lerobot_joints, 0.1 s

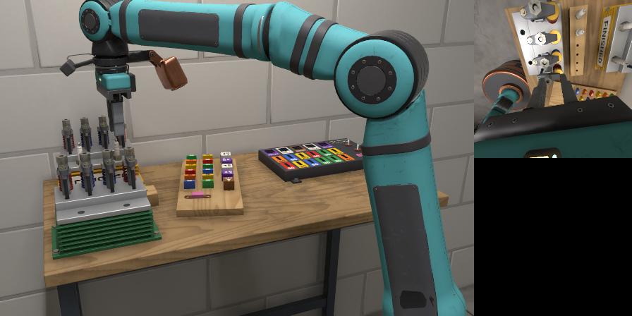R joints -31 9 80 0 91 123, 648 356 233, 0 0 -100, 100 -4 0, 28. Base. Camera -335 613 531, 82 -46 -35, -49 -87 0
{"j1.pos": -31.1, "j2.pos": 8.9, "j3.pos": 79.6, "j4.pos": 0.3, "j5.pos": 91.4, "j6.pos": 123.2, "grip.pos": 26, "forward.pos": 0.0, "left.pos": 0.0, "turn_left.pos": 0.0}

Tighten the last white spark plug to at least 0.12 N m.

{"j1.pos": -31.8, "j2.pos": 12.4, "j3.pos": 76.2, "j4.pos": 0.2, "j5.pos": 91.4, "j6.pos": 91.9, "grip.pos": 26, "forward.pos": -0.2, "left.pos": 0.1, "turn_left.pos": 0.0}
